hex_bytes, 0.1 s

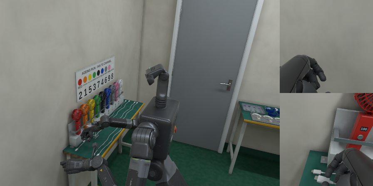R -346 942 1268, -25 88 -41, -85 0 52, 2, tips 18 34 106, 19 57 108, 7 45 65, -10 42 58, -22 41 52. L -352 859 931, -53 66 53, 84 34 42, 12, tips 17 -28 107, 17 -66 108, 7 -44 74, -10 -40 66, -22 -40 59. Base. Camera 1023, 3 38 92, 100 -7 0

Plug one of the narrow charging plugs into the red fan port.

80480879C78C8048C4FF580D80D8008008008008008008008008008007FA8117F2800800800800800800DFE800800800800800800800800800800800800800800800800800800
